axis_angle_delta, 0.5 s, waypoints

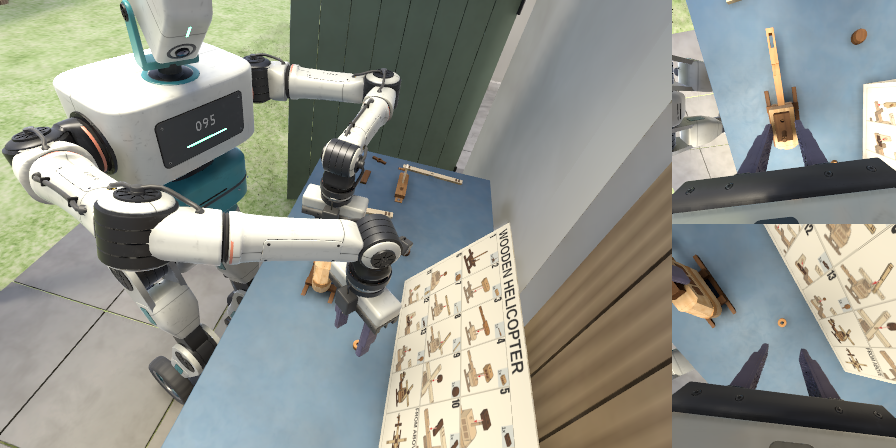R 571 -65 108, 0 0 -100, 94 -35 0, 57. L 409 88 95, 0 0 -100, 94 33 0, 41. Base. Camera 691 -408 733, -35 63 -69, 82 57 11

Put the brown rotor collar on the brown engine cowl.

right position: 0.3 3.1 -2.3; rotation: 0.03 0.03 1.00 0.7; gripper: 4.6
left position: -0.2 0.8 3.5; rotation: 0.00 0.00 1.00 4.0
